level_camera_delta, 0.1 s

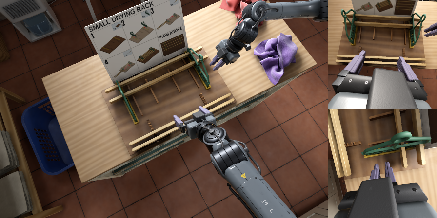R 236 909 466, -38 91 -20, -45 0 89, 18. L 95 790 199, -30 76 58, 93 9 36, 94. Base. Camera 1880, 0 96 27, 100 0 0

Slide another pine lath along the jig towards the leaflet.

R521502454500500500500 L500500500 B500500500
